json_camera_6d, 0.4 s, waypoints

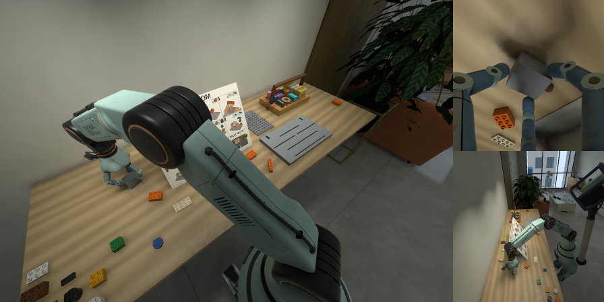R -381 101 628, 0 66 75, 59 -61 53, 55, tips 0 -36 146, 31 18 146, -31 18 147. Base. Head -36 49. Camera 1529, 0 -66 -75
{"arm": {"position": [-0.381, 0.101, 0.628], "rotation": [-0.808, -0.446, 0.386, 0.590, -0.607, 0.533], "gripper": 0.055, "thumb": [0.000, -0.036, 0.146], "index": [0.031, 0.018, 0.146], "middle": [-0.031, 0.018, 0.147]}, "base": [0.000, 0.000, 0.000], "head": [-0.636, 0.850]}

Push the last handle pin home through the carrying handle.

{"arm": {"position": [-0.380, 0.047, 0.566], "rotation": [-0.808, -0.446, 0.385, 0.590, -0.607, 0.533], "gripper": 0.055, "thumb": [0.000, -0.036, 0.146], "index": [0.031, 0.018, 0.146], "middle": [-0.031, 0.017, 0.147]}, "base": [0.000, 0.000, 0.000], "head": [-0.635, 0.850]}
